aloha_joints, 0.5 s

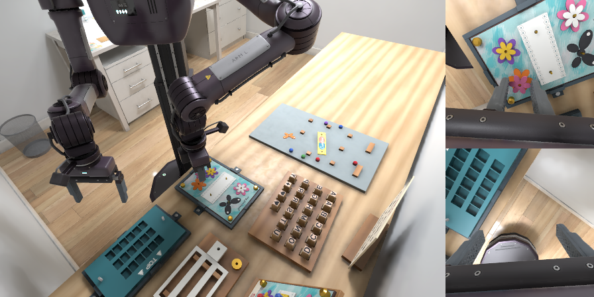R joints 13 -1 -16 95 -19 -99 35, 519 -105 110, 17 -6 -98, -1 -100 6, 110. L joints 71 38 -99 100 -72 -19 82, 413 144 65, 0 0 -100, 93 37 0, 33. Torso joints 839. Base. Camera 876 243 646, -69 -4 -72, 0 100 -5
[1.237, 0.668, -1.722, 1.753, -1.261, -0.323, 1.432, 0.30, 0.221, -0.010, -0.284, 1.658, -0.334, -1.729, 0.614, 1.00, 0.839, 0.000, 0.000, 0.000]

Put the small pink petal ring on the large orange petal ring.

[1.195, 0.616, -1.737, 1.666, -1.203, -0.340, 1.380, 0.25, 0.221, -0.011, -0.283, 1.658, -0.335, -1.728, 0.613, 1.00, 0.839, 0.000, 0.000, 0.000]
